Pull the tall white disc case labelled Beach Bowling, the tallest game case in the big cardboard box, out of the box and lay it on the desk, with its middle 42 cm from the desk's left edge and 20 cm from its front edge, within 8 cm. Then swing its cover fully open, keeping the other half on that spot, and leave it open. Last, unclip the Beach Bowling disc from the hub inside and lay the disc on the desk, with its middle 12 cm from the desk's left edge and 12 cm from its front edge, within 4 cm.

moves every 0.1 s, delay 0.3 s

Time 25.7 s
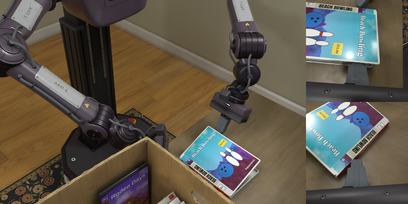C539 R525706422582557493492500400000e412616436 L549697446467589469431500573000e564613540

R474471492 L487475482495496504500
R481467493 L486478479494495506500
R486466493 L483480476494494507500
R492479496 L480484474494494506500
R497493499 L479488473493495505500
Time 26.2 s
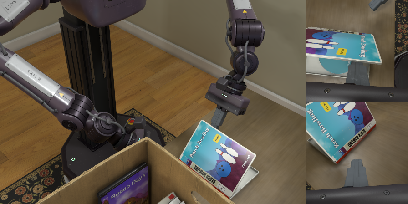C539 R512694418582557493491500400000e398610439 L543684438464586464429500570000e563609538

L479494472493495505500
L479498473493495505500
L480501476494495505500
L482504479494495504500
R500501501 L483507483495496503500
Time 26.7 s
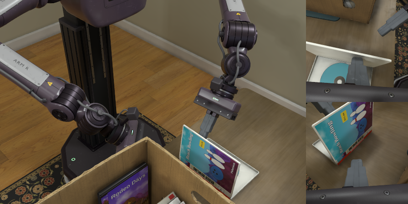C539 R509686416581558493492500400000e391606442 L532678422460577450422500562000e558611533

R499502500 L484508486496498502500
R497504499 L487508489498499501500
R496506498 L492507495
R494510496 L509502513499499500500
R493515494 L526499530499498500500
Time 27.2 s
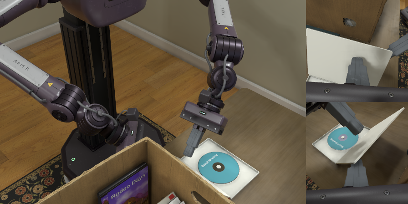C539 R509687416582557493492500400000e391606442 L523681411459570441418500557000e550617528

R492520494 L531504541498495501500
R492525494 L524512544497492502500
R491531494e514507494 L518518544497490502500e529524551
R493532495e517509493 L516519543497489502500
R496523497 L517520544496489502500
